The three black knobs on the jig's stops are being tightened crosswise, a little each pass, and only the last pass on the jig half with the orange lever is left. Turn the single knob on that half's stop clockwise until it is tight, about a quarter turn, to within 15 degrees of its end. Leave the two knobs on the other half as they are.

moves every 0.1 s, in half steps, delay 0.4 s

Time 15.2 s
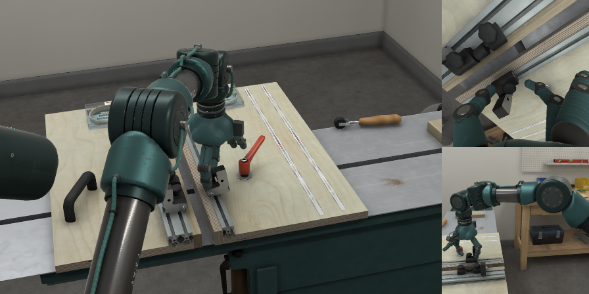C531 R487718589500600500532500595091t500454644i535602629m512523647r488603628l465603628

Rt500499500m500486491
Rt500499500m500486491
R498498498t500500499m500486491
Rt500500499
hold
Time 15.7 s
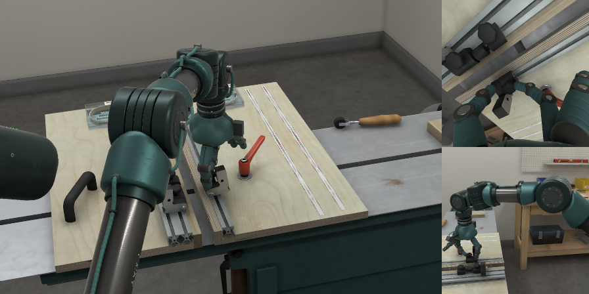C531 R487718590500600500532500595082t500454645i535602629m512504640r488603628l465603628

hold
R494498478
R488498465
R488498467t500500501
R492502478
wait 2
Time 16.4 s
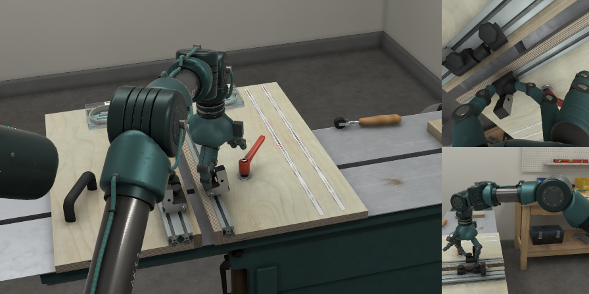C531 R486718588500600501532499595084t500453644i535603629m512508642r488604628l465603628

hold
Rt500517500
Rt500519502
Rt500529495
Rt500532489
Rt500531487
Rt500528483
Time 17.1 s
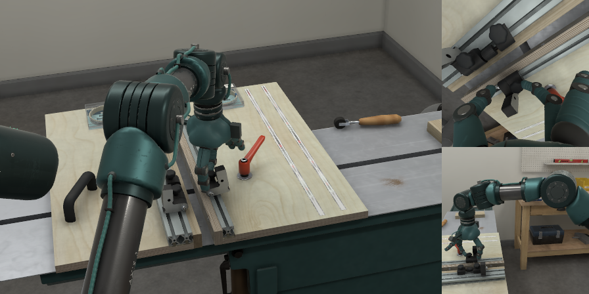C531 R485717586500600501532499595086t500455645i535603629m512517644r488604628l465603628

Rt500526481
Rt500525481
Rt500523483m500469486
hold
Rt500520485m500467485
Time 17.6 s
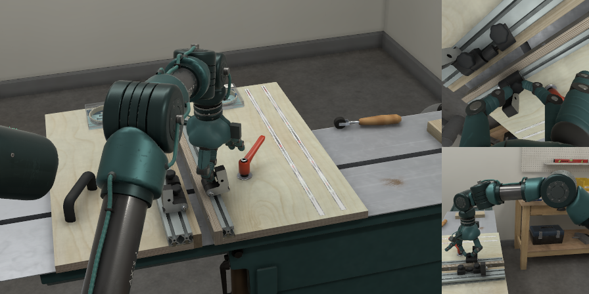C531 R485717586500600501532499595056t500487639i535603629m512519644r488604628l465603628

Rt500518487
R500508498
R500508498498502500500
R500508500498506500500
R500510500500516502500
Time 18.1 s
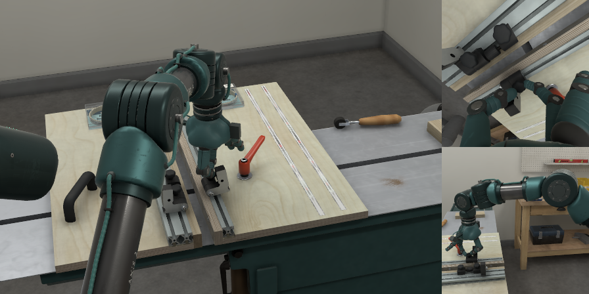C531 R485717585500600501532499595051t500493634i535603629m512522646r488604628l465603628

R500514502500528502500
R500516502500536500500
R499518504498540500500
R499520504498542500500
R499520504498544500500
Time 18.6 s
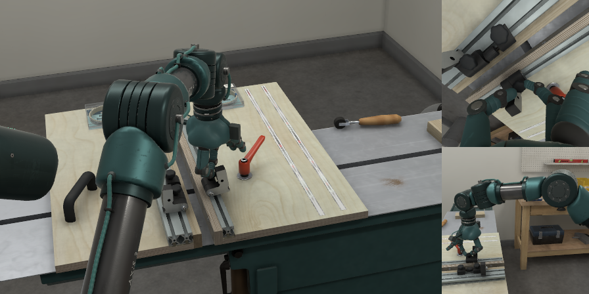C531 R485717585500600501539500592051t500493634i535603629m512522646r488604628l465603628

R500518502500544500500
R498518502500544500500
R497518504500546500500
R497518504498546500500
R497518504498538500500
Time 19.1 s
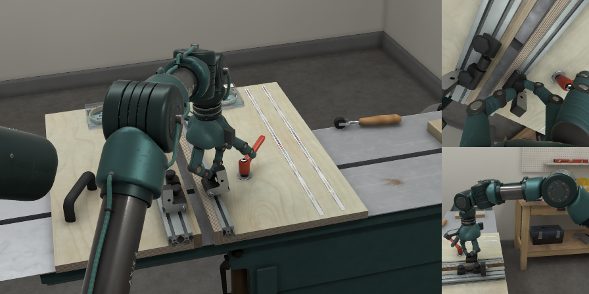C531 R485717585500600500567500574052t500492634i535603629m512521645r488604628l465603628

R499518504498528500500
R499518504500520498500
R499518504500516498500
R499518504500516500500
R499518504498518500500
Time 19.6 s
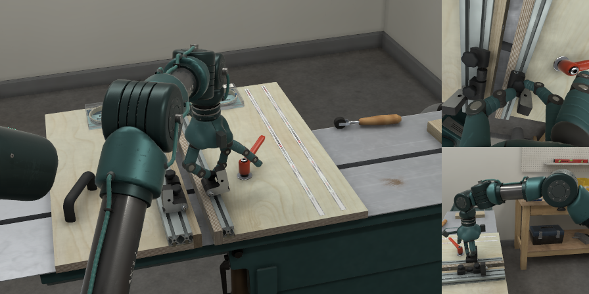C531 R484717585499600500587500549053t500492634i535603629m512521645r488604628l465603628

R499518504498518500500
R499518504498516500500
R500518502500514500500
R499518504500514500500
R499516504498514500500
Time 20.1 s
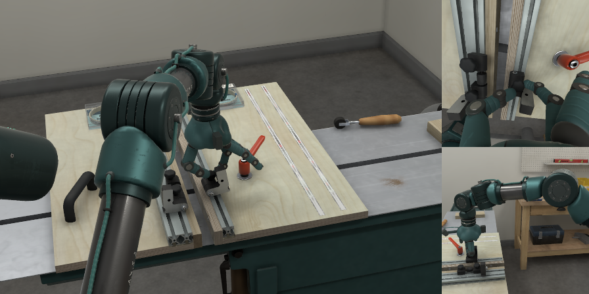C531 R484717585500600500592500539053t500492634i535603629m512522646r488604628l465603628

R499516504498516500500
R499516504498518500500
R499516504500522500500
R499516506500524500500
R499516506500522500500
